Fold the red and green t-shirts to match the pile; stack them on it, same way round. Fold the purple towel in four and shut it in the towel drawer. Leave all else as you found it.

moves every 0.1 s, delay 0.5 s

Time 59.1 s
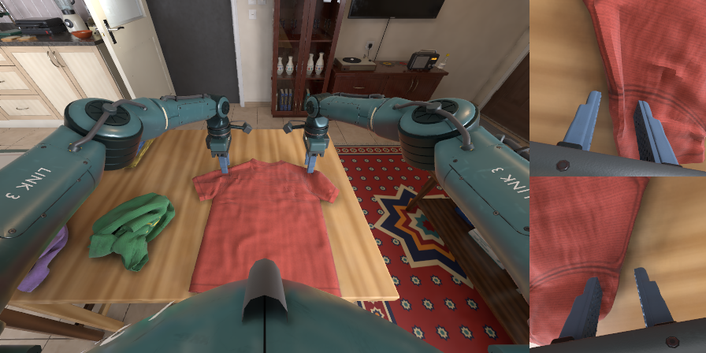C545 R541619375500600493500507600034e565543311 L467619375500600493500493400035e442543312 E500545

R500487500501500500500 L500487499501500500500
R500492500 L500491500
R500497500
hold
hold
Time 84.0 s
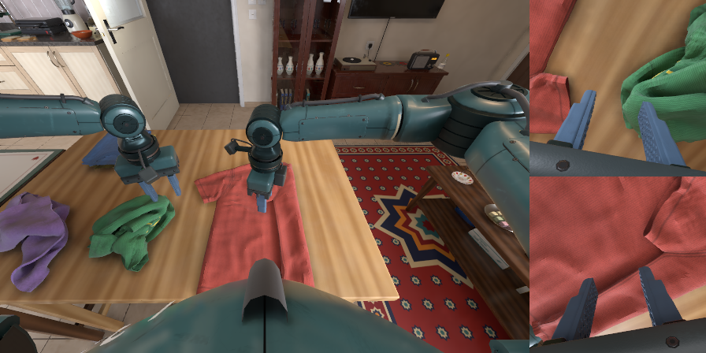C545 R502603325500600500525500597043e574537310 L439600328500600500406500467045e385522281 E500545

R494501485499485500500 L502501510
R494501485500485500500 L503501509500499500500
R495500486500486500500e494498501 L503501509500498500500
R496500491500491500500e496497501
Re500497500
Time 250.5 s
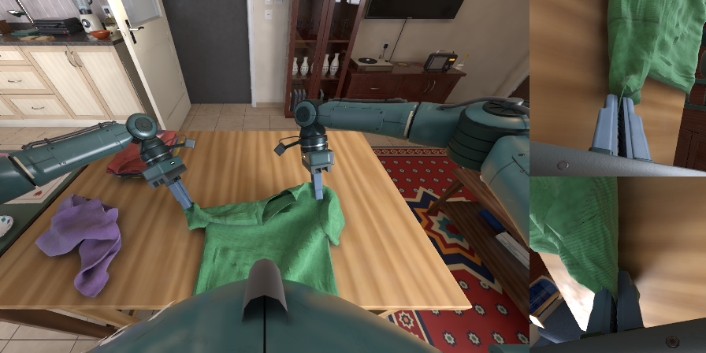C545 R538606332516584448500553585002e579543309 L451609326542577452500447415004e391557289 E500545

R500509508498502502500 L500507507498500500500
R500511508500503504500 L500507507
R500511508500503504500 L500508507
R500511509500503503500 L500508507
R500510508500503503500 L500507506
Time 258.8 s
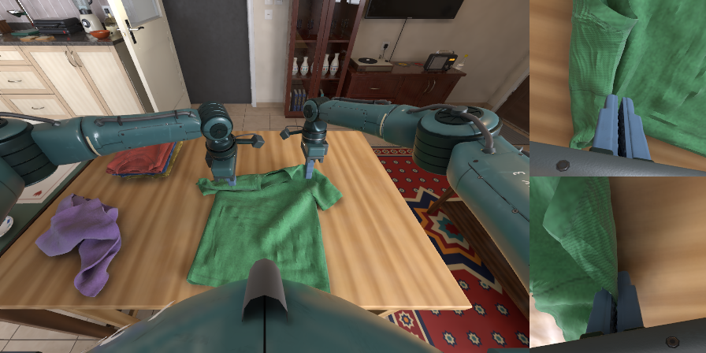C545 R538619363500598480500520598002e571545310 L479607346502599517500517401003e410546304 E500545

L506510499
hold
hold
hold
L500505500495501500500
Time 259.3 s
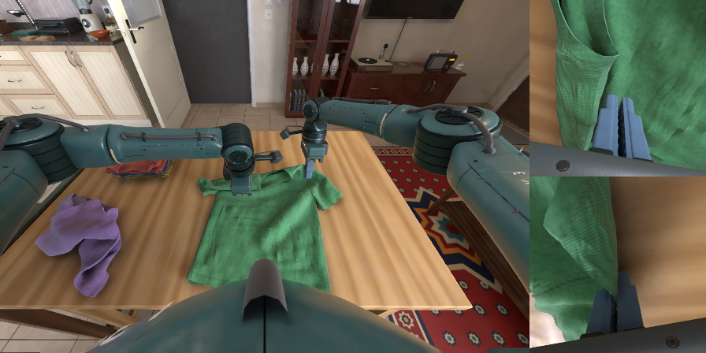C545 R538619363500598480500520598002e571545310 L488614343500595530500530405003e417548307 E500545

L500509501490501500500
L500510502488500500500
L499509501488500500500
L499509501488500500500
L500509502489500500500
L500505506
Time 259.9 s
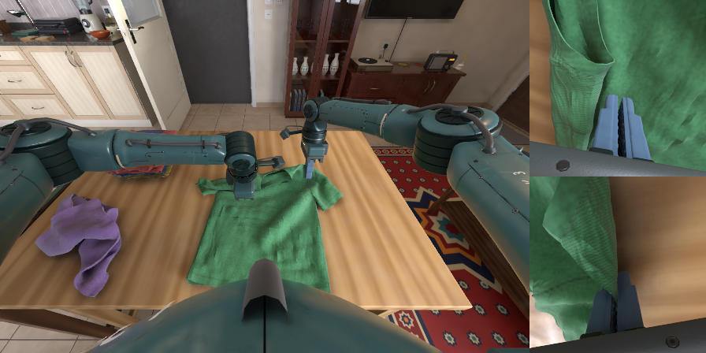C545 R538619363500598480500520598002e571545310 L489616343500596526500526404003e419550307 E500545

L500501509
L500500511501500500500
L500500512
L500500512502500500500
L500500512
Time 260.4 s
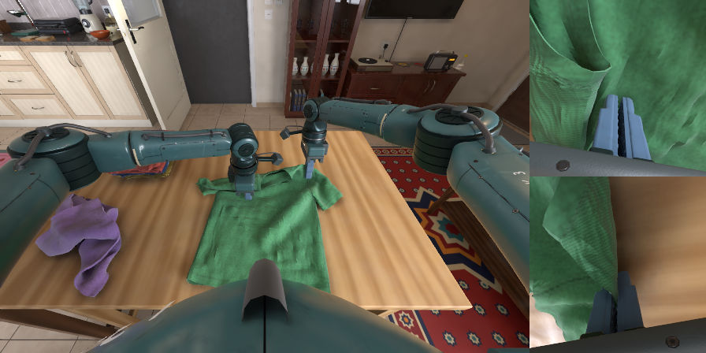C545 R538619363500598480500520598002e572545310 L489620344500600507500507400003e422552308 E500545

L500500512
L499499512501500500500
L499499513502500500500
L500498514503500500500
L501498515504500500500
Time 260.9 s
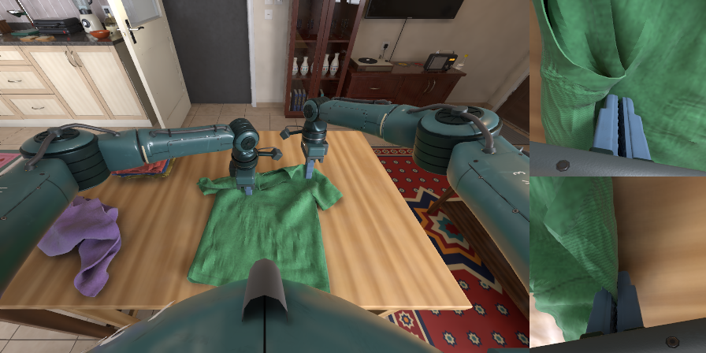C545 R538619363500598480500520598002e571545310 L489621349500600507500507400003e425553308 E500545

L500498515504500500500
L500498515503500500500
L500498515503500500500e505497501
L500498515503500500500e505496501
L500498514503500500500e505497501
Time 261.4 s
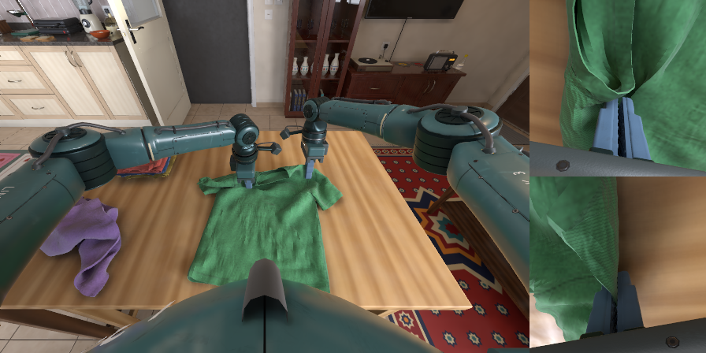C545 R538619363500598480500520598002e572545310 L489620357500599510500510401003e428553309 E500545

L500498514503500500500
L499499515504500500500
L500499515504500500500
L500499515504500500500
L500499514504500500500
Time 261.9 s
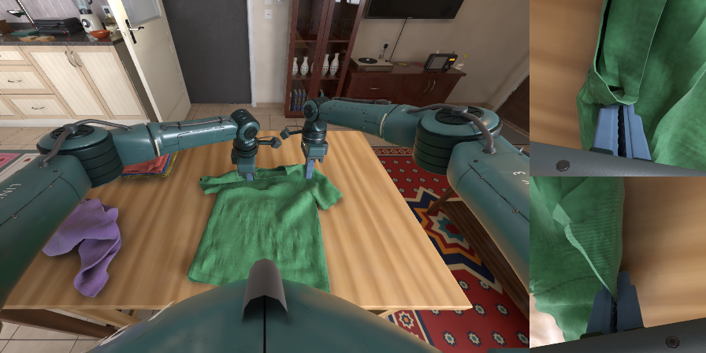C545 R538619363500598480500520598002e571545310 L489619365500599516500516401003e431551310 E500545

L500499514504500500500
L500499515503500500500
L500499515503500500500
L500499514504500500500
L500500514504500500500
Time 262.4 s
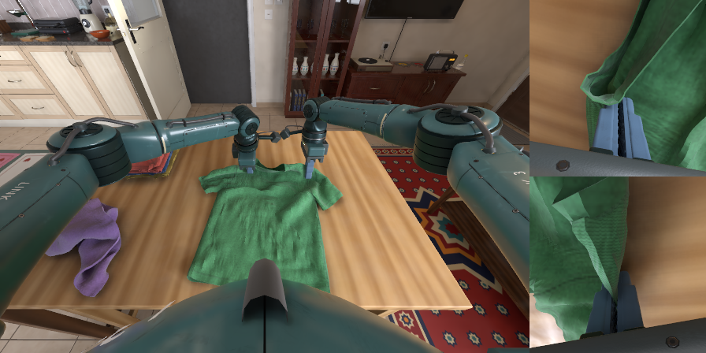C545 R538619363500598480500520598002e571545310 L489619372500597523500523403003e434552310 E500545

L500500514503500500500
L500500514503500500500
L500500513503500500500
L500499512503500500500
L498495508
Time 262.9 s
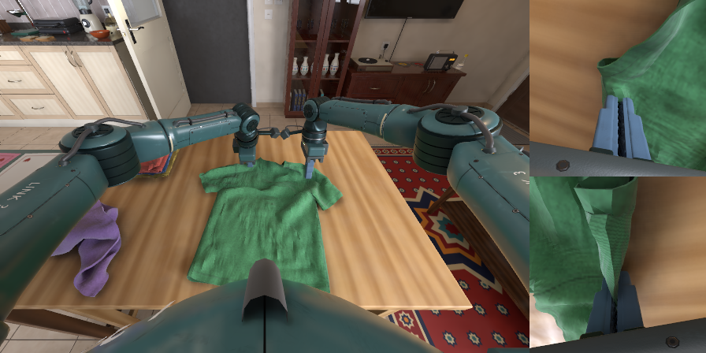C545 R538619363500598480500520598002e572545310 L489618379500596528500528404003e437552311 E500545

L497490503
L496487501
L496487500
L496487500
L496488500e494490500
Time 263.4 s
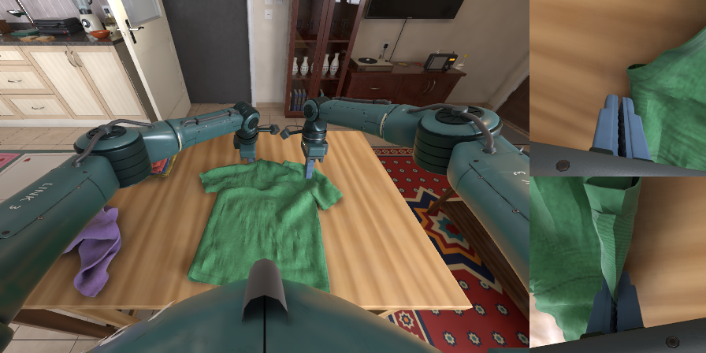C545 R538619363500598480500520598002e572545310 L489618386500594533500533406003e442553311 E500545

L496488500
L496487500
L496487500
L496488500
L497493500
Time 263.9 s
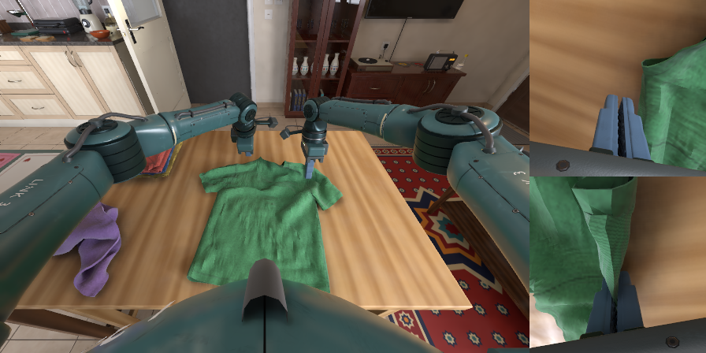C545 R538619363500598480500520598002e572545310 L487611387500594534499534406003e439549311 E500545

hold
hold
hold
R500499500500500500537
hold
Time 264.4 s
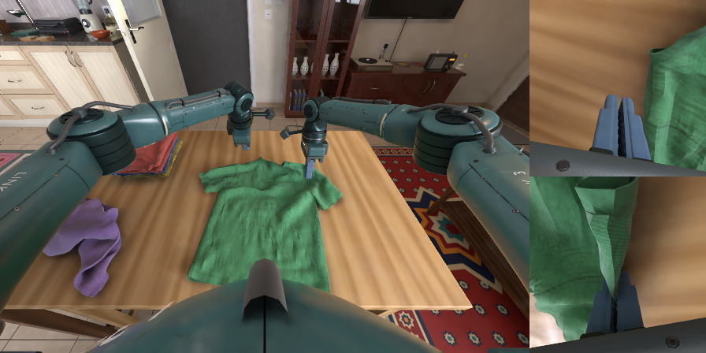C545 R538618363500598480500520598002e572545310 L484605387500594534500534406003e436546311 E500545

R500499500499501500500
hold
hold
hold
hold
hold
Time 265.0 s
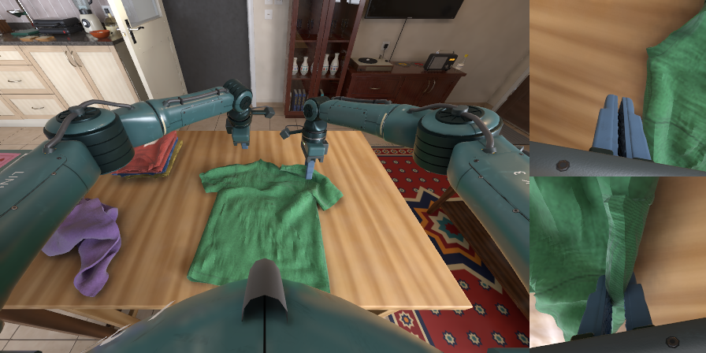C545 R538618363500598480500520598021e571545310 L484605387500594534500534406003e437546311 E500545

hold
R500498502502500500500
R500495505504500500500
R500494506505500500500
R500494505505500500500
R501491504505500500500
R502488503504500500500
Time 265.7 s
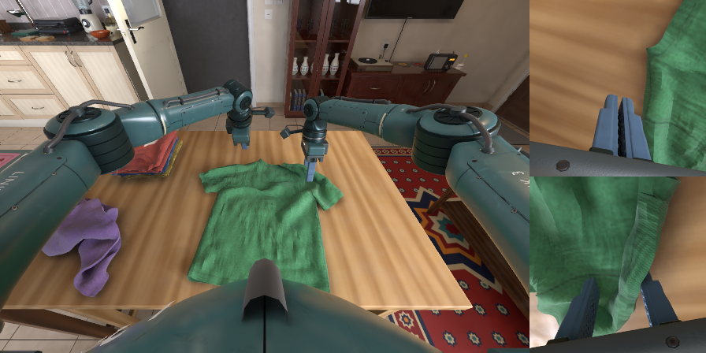C545 R538618363500598480500520598039e571545310 L484605387500594534500534406003e437546311 E500545

R502487502504500501500
R501487501503500501500
R501487501503500500500
R502487502504500500500
R502487502504500500500
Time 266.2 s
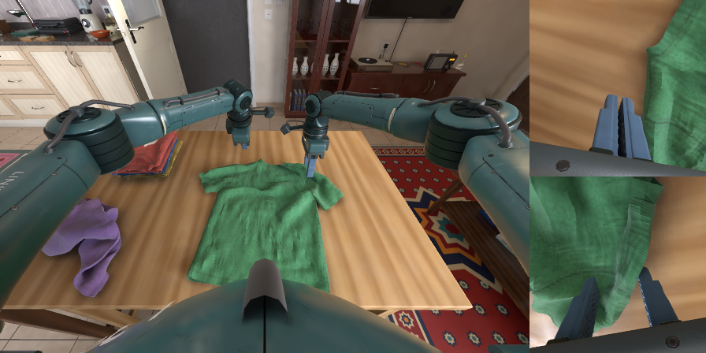C545 R538614366500599488500512599039e574542310 L484605387500594534500534406003e437546311 E500545

R502488501504500500500e507487497
R501487501504500500500e506488498
R501488501503500500500e505492498
R502493501e503495498
Re501498499
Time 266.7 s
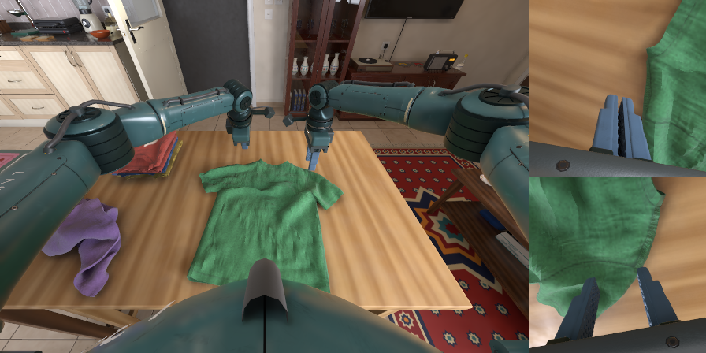C545 R539607367500600495500505600039e580537308 L484605387500594534500534406003e437546311 E500545

R500499500
hold
R498500498500499500506 L499499499500501500540
R493500487501494500500 L495498496499505501540
R487499474501489500500 L490497493497510502540
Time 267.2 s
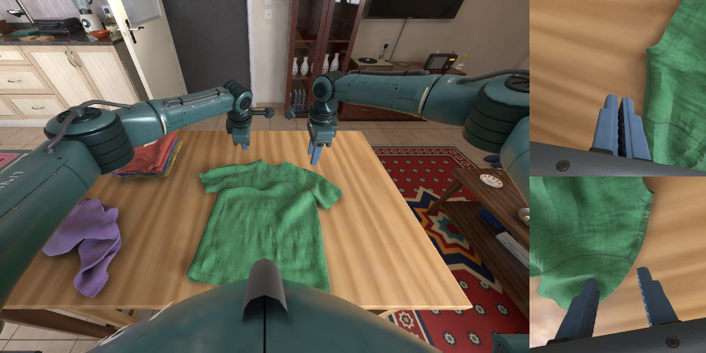C545 R540602367500600499500501600039e582532307 L484605387500594534499534406003e437546311 E500545

R483498468500486500500 L486496492496513503500
R482498467500486499500 L486496491495514504500
R482498467500486499500 L486496491495513504500
R483498467500486500500e505493497 L487495491496513503500
R483498467499486500500e502492498 L486495492496513503500
R483499467499486500500e501492498 L486496491495514503500
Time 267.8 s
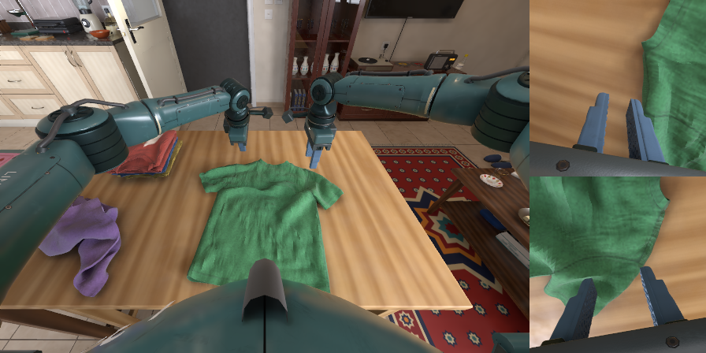C545 R536602360499600500490499599045e586531305 L482604385501595531490531405029e432545311 E500545

R482499467500486500500 L487497491495514503500
R483498467500486500500 L486496491496513504500
R483498468500486500500 L486496491496513504500
R482499468499486500500 L486497491495513503500
R477500471499486500500 L488499492496512502500
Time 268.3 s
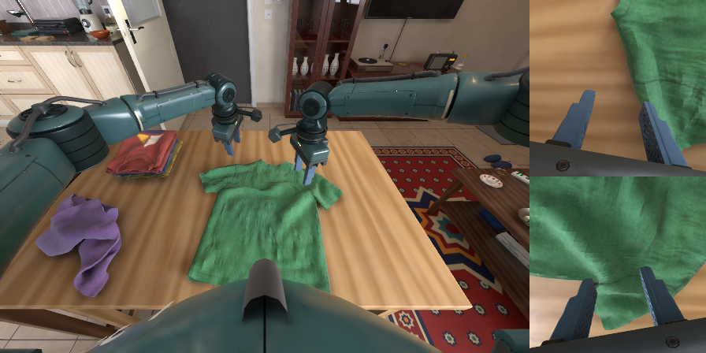C545 R527601345500600501467499594045e588528304 L475602381502597524467523408047e427544310 E500545

R473501475500486500500 L490500492497510501500
R471502477500486500500e477497507 L490502491497510501500
R471502477500485500500 L490502491496510501500
R471502478500485500500 L490502491497509501500e491498497
R471502478500486500500 L491502491497509501500e491496497
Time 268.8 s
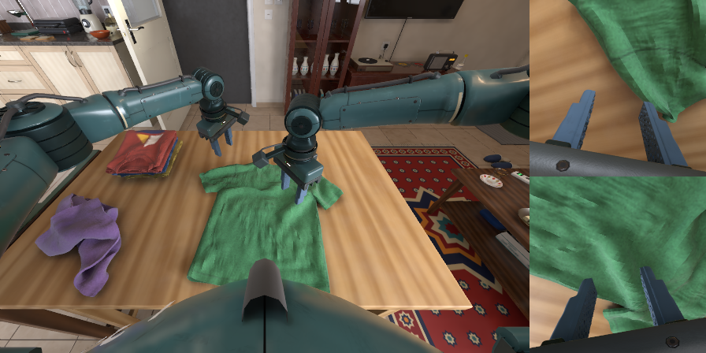C545 R517600326500600501442500581045e585526305 L467600376501599514443512419047e421542308 E500545

R470503477499486500500 L490502491497510501500
R471503477499485500500 L490502491497510500500
R471502478500485500500 L490502491497510500500
R471502478500486500500e469501502 L490502491496510501500
R471502477500486500500e468499500 L490502491496510501500
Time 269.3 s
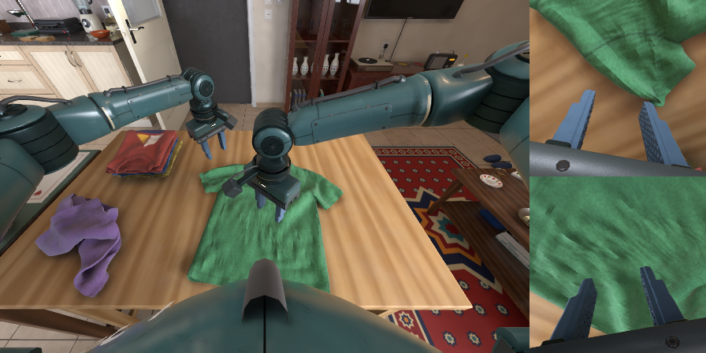C545 R503601315500600501424499565045e575525308 L462601372501600509430507429047e417542307 E500545

R471503479500486501500 L490503492497509501500
R471506484500487501500 L493507493498507501500
R471509490500490500500 L496509496500504500500
R472512493500491500500 L497511497500503500500
R472512494500491500500 L497512497500503500500
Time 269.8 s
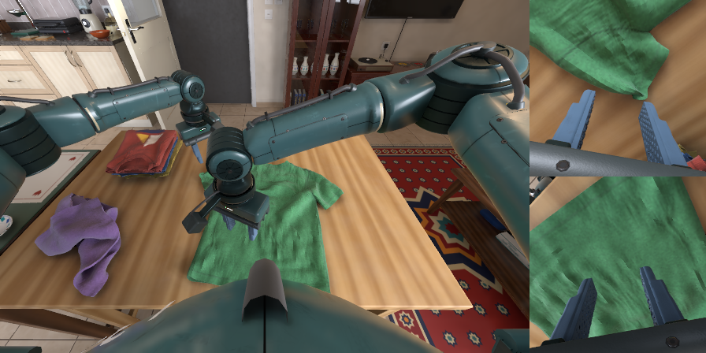C545 R486602302500600500409500541045e556526310 L457602367501600502417502444047e411542305 E500545

R472512494500491500500 L498512497500503500500
R474513495500492500500 L498513497500503500500
R484520497500495501500e484511496 L498520498
R494526499e492510498 L499525500
R500519500e498509500 L500518501
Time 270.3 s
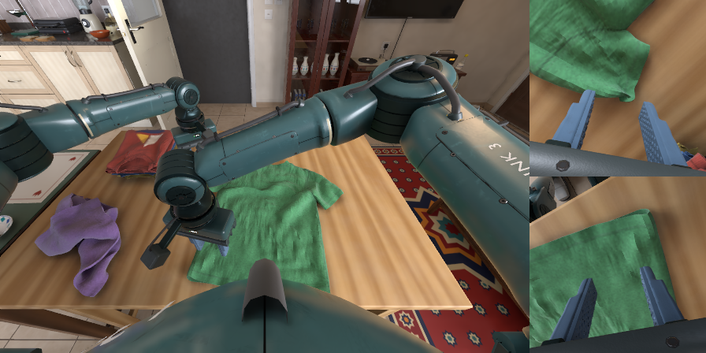C545 R470606295500600500402500520045e540531308 L454606364500600500412500453047e409544303 E500545

R500507500 L501507500
hold
hold
R500503499 L500502499
R500505497 L501505497
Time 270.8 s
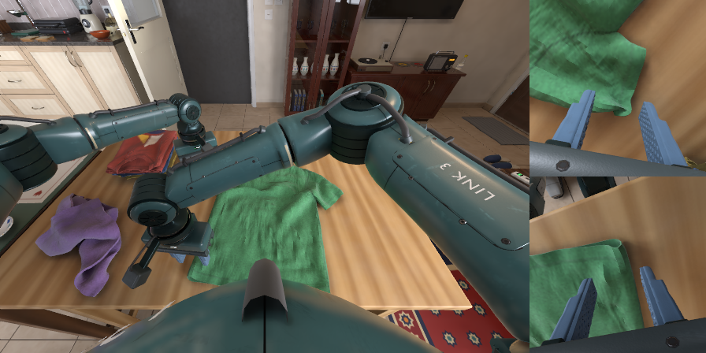C545 R462616293500600500401500511045e532538307 L453616363500600500410500456047e409549303 E500545

R499507496 L501507496
R499507496 L501507496
R499507496500500499500 L501507497
R499506496 L502507497
hold
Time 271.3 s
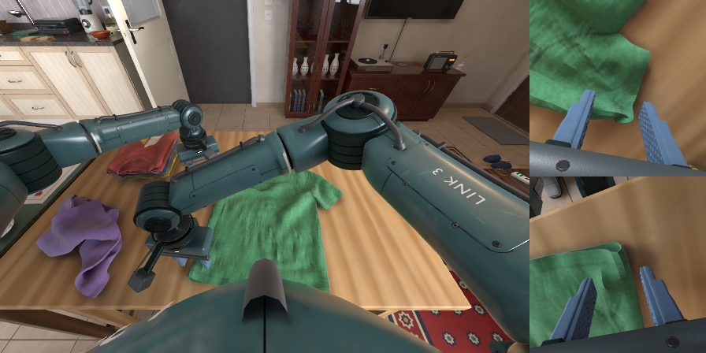C545 R462618293499600500401499511045e532539307 L453617363501600500410500456047e409549303 E500545

R500501499
hold
hold
hold
R500501500 L500502500
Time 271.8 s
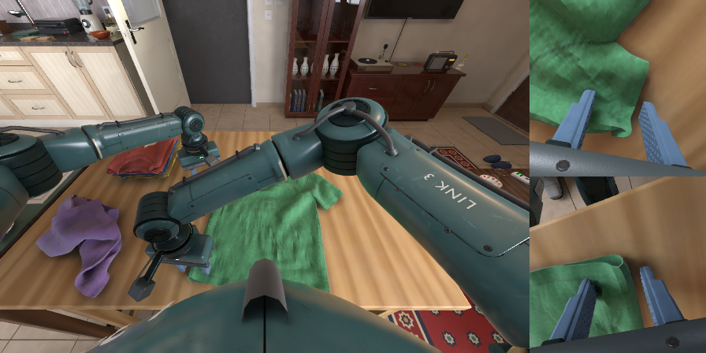C545 R461621291500600500401500511045e530541306 L454621361500600500410500456047e408551302 E500545

R500502500 L500503500
R500503500 L500504500
R500503500 L500504500
R500503500 L500504500
R500504500 L500504500
L500504500
R500503500 L500505500
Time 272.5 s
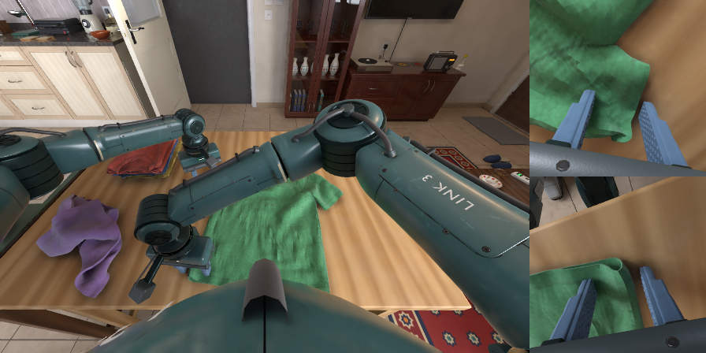C545 R461622291500600500401500511045e530541306 L454622361501600500410501456047e408552302 E500545

hold
hold
hold
hold
hold
R500503500500500501460 L500504500499501501460
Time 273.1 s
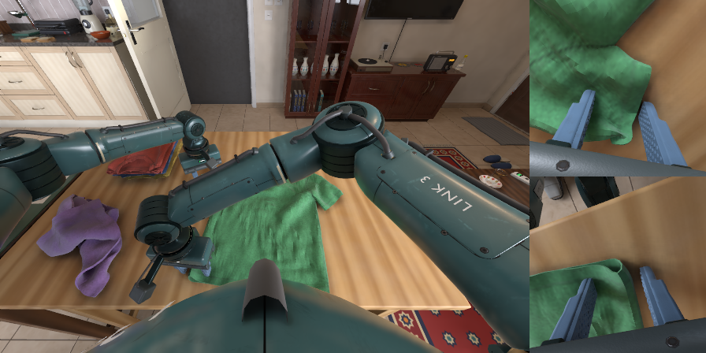C544 R461623291501600500401501511046e530542306 L454623361501600500410501456046e409552303 E500545

R500502500500500501460 L500504500499501501460
R500502500500500501460 L499504499500500501490
R499503501500500501490 L498504499500500501490
R499503501500500500490 L497504499499500501490
R500502501500500500490 L499504500499500501490
R500502500500500500490 L498504499499500501490
R499503500500500501495 L499504499500500501490
R499503500499500501495 L499504499500500501490
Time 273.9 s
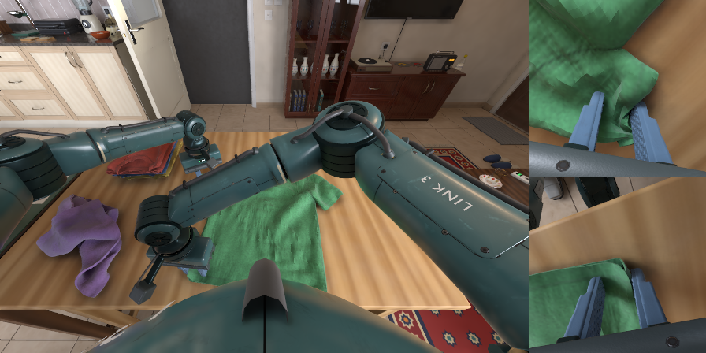C545 R461623291501600500401500511024e530542306 L454623361501600501410501456028e409552303 E500545

L499504499499500500494
R500503501500500500500 L498505500499500500495
hold
R500503500500500500490 L499504500
hold
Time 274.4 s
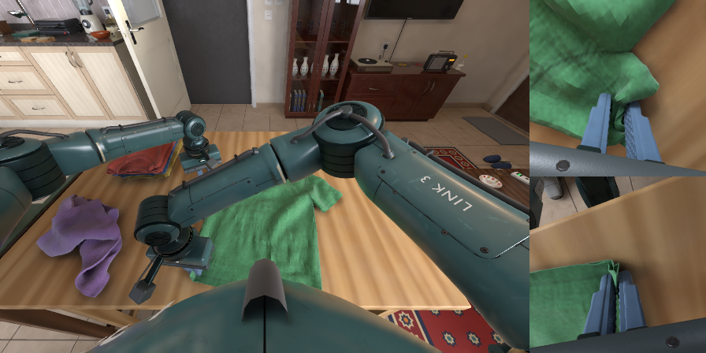C544 R461623291500600501401500511004e530542306 L454623361500600501410501456012e409552303 E500545

L499505500500500501490
hold
L498504499
L498504499
hold
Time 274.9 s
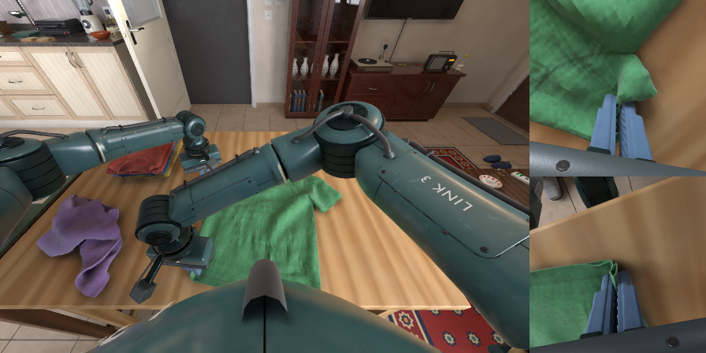C544 R461623291500600500401500511003e530542306 L454623361501600500410501456006e409553303 E500545

hold
hold
L499505500
hold
hold
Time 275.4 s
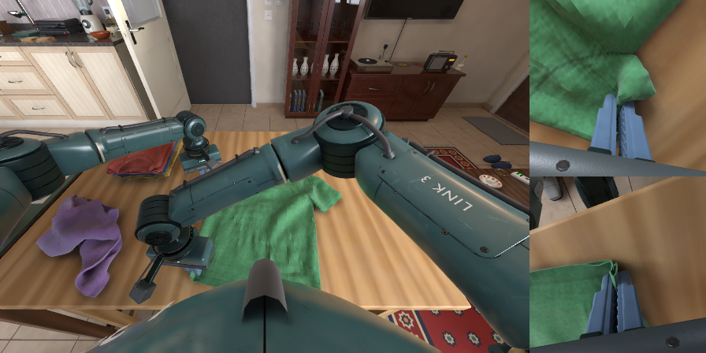C544 R461623291500600500401500511003e530542306 L454623361500600501410501456005e408552303 E500545

hold
hold
L499504500
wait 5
R500501499500499500500 L497502498499499500500
R499499498 L496500497
R499498497500499500500 L495498497499498501500
R499497497500499500500 L495496497
R499498496500498500500 L495497496500498500500
R499499494500498500500 L494499495500498500500
R499500493500498500500 L494500494500498500500
R499500494500498500500 L494500494499498500500
R499500494500497500500 L494500495499498500500
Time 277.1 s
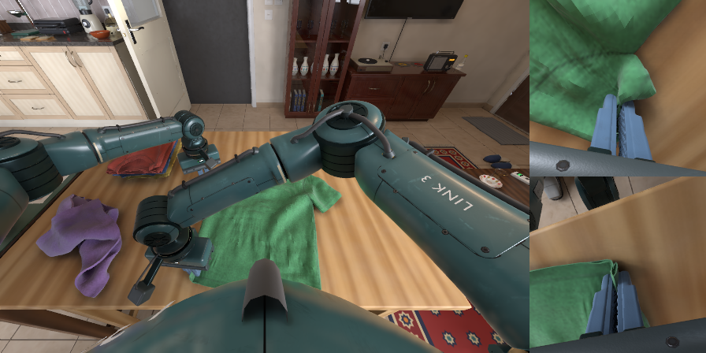C545 R461622290500600500401500510003e530541306 L453623360500600500411500455005e407552302 E500545

R499500494 L494500495500498500500
R499500493499498500500 L493500494500498500500
R499501493499498500500 L493501494500498500500
R500501493500497500500 L494501494500498500500
R500500494 L494500495500498500500
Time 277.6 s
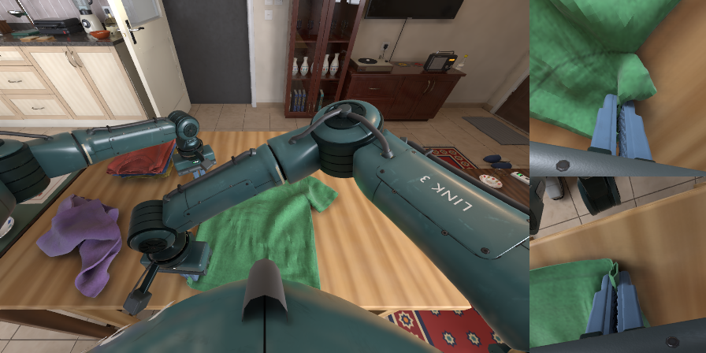C545 R460622287500600500400500506003e528541305 L450622357500600499412499452005e404552300 E500545

R499500494500498500500 L494500494500498500500
R499500494500498500500e500505500 L494500495500498500500
Re500506500 L496500497
R500500499
R500500500
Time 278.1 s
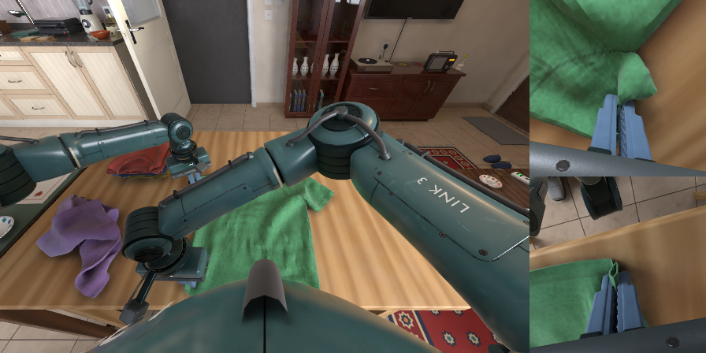C545 R460622284500600500400500502003e527541305 L446622354500600499414500449005e400551297 E500545

hold
R500500500500500501500 L500500500
R502498500500499503500 L503493500501503502500
R503495500500499506500 L507485500501506504500
R505493500499500508500 L510481500501507505500
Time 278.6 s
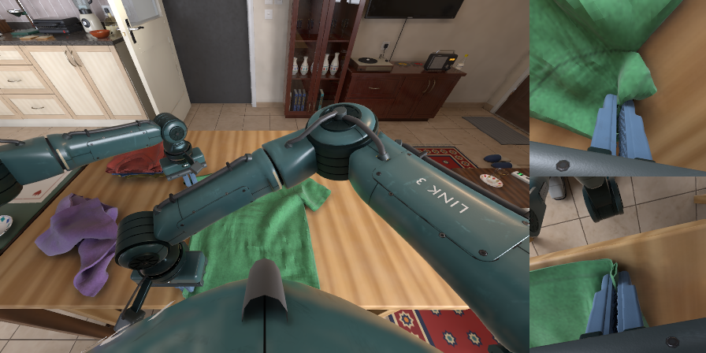C545 R460621282500600500400500500003e527542305 L444621352500600500415500447005e398551296 E500545

R505493500499500508500 L511482500501508505500
R505493500500500508500 L512483500501508505500
R506493500500500508500 L513484499501508505500e511489508
R507494500500500508500 L514484499501508505500e511487508
R507495499500500507500 L514485500501508505500
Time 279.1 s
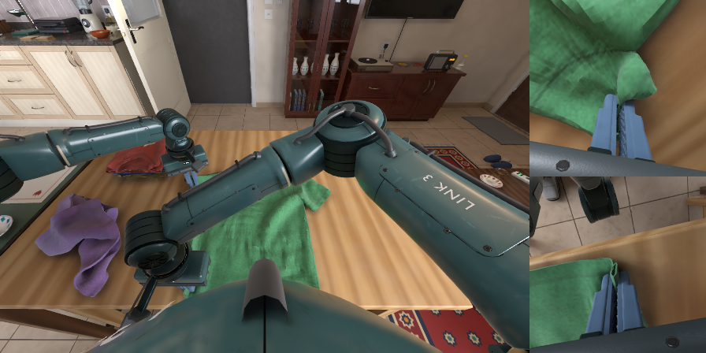C545 R461619282493600500400493500003e532541307 L447616352496600501412497453005e399548297 E500545

R507495500500500507500 L515487500500508505500
R507493500500500508500 L517487500500508505500
R508495500499500508500 L518489500500508506500
R508496499499500508500 L518491500500507506500
R508497500500500508500 L518492500500507505500
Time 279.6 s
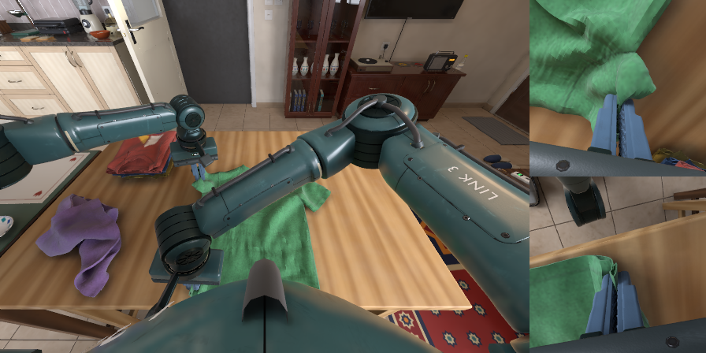C545 R464615282479598500402479500003e542540310 L454607352487599504407489466005e404542301 E500545

R509497500500500507500 L518494500499508505500
R509498500500499507500 L519495500499508505500
R509498500500499508500 L519497500500508506500
R508499500500500508500 L519498500500508506500
R508499500500500508500 L519500500499508505500
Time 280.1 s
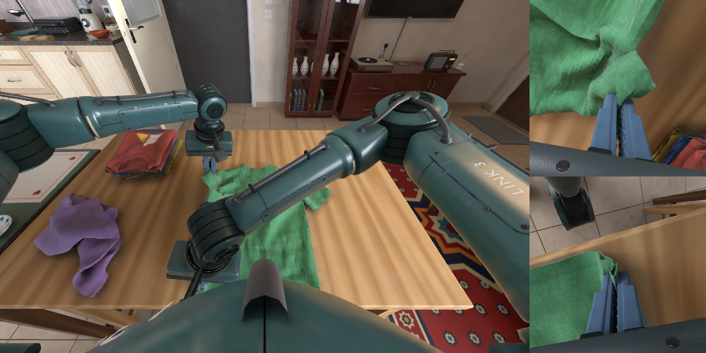C545 R468612282465594500406465500003e554541311 L463601352478597507404480479005e414539306 E500545

R508500500500500508500 L519502500499508505500
R509501500500500508500 L519504500499508506500
R509501499499500508500 L519505500499508506500
R508502500499500507500e522508495 L519507500499508505500
R507502500500500507500e521509494 L517508500499508505500
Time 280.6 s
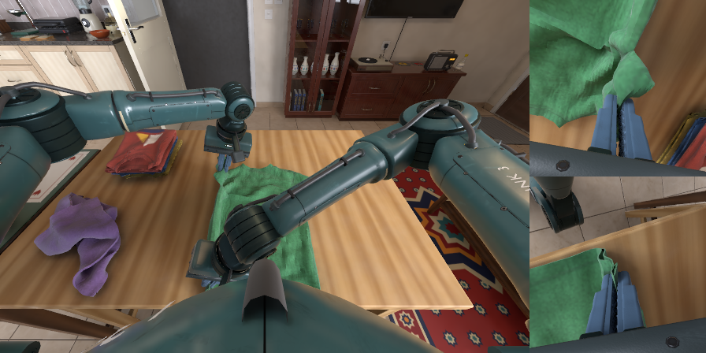C545 R472611282453588500412453499003e563543311 L472599352470595509405471492005e423538309 E500545

R507503500500500508500e523510493 L517510500498507506500
R508504500500500508500e523514491 L516511500498507506500
R507503500500500508500e522515490 L516512500498508506500
R506503500500500508500 L514512500498508506500
R505504500500500508500 L513514500498508505500
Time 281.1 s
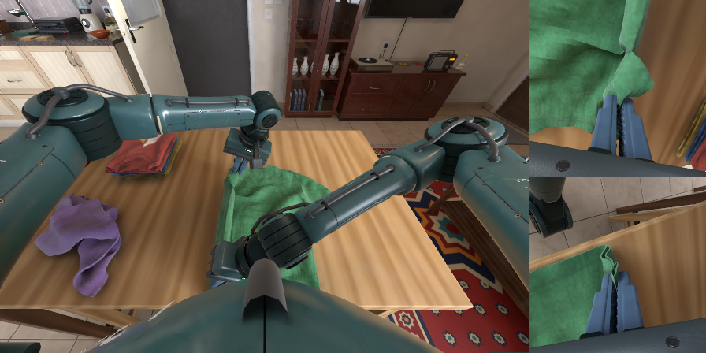C545 R477613282440580500420440499003e578550308 L483603352462592513408461508005e438540311 E500545

R505505500500500508500 L512515500498507505500
R505505500500500508500 L511515500498507506500
R505505500500500508500 L510516500498508506500
R504505501500500507500 L509515500498507506500
R502503500 L505509500498504504500
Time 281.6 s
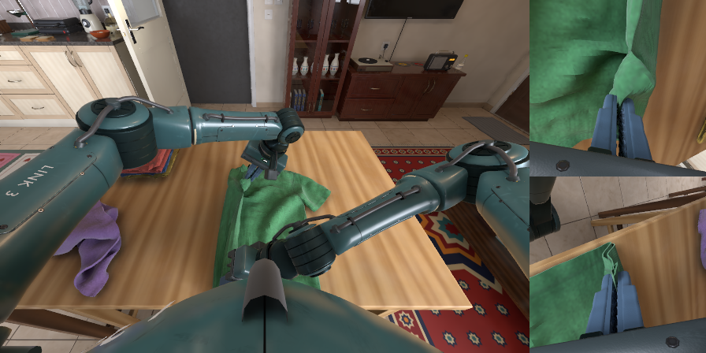C545 R481615282429571500429429499003e589557303 L491610352454588515415452522005e451543311 E500545

R501501500 L502503500499502501500
hold
hold
R500500500500500501500
hold
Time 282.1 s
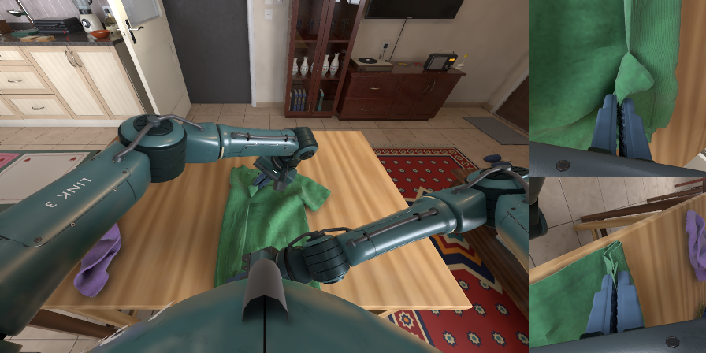C545 R483617282422562500438422499003e597563298 L495617352448584517423445533005e459548310 E500545

R499500500 L498500500
R498500501 L496500500
R497500501499501500500 L495500500
R498500500 L496500500
L497500501
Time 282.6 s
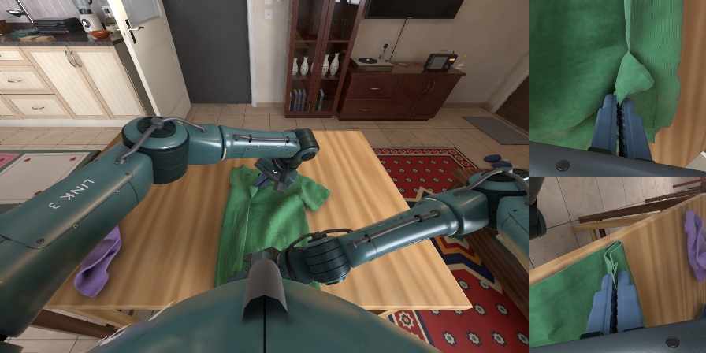C545 R483617282421561500439421499003e597564297 L495617352448584517423445534005e460549310 E500545

R499500500
L500500500
R500500500
hold
R500500500500500500522 L500500500500500500525
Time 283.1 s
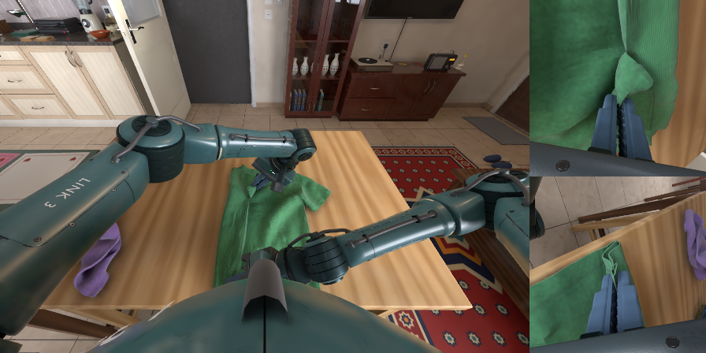C545 R482618282421561500439421500003e597565297 L493617352448584517423445534005e458548310 E500545

R500500500
R500500500501500500500 L500499500
R501499499
R501498499 L501500499
R501497500 L501500499
R501497500 L502499500
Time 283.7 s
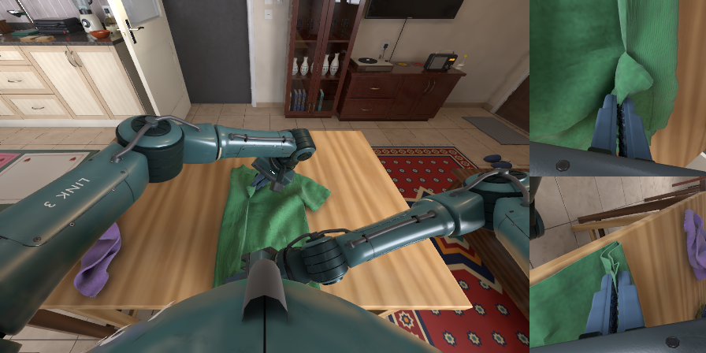C545 R482618282421561500439421500013e597565297 L493617352448584517423445534014e458548310 E500545

R502497500 L502499500
R503497500 L503499499
R508497500 L508499497500500497500
R513497500 L515498496500500493500
R516496500 L518498496500500490500
